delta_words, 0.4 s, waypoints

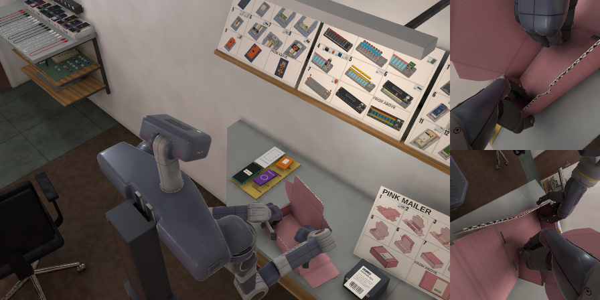R 262 1523 1068, 34 90 28, -74 8 66, 0, tips 30 56 118, 20 59 126, 5 48 122, -12 50 122, -27 53 109. L 112 1512 1174, -22 93 28, -85 -4 -52, 36, tips 15 -22 124, 23 -72 125, 7 -74 126, -10 -40 67, -21 -39 59. Base. Camera 1545, -3 68 73, 100 5 0

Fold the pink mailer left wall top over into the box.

R left 12 away 49 ccw 5t482521486i499468483m500499499r500500500l500500500 L left 24 down 5 away 36 tipnear 1 ccw 6 tipleft 1 open 2t500500500i500500500m499498500r500500500l500500500
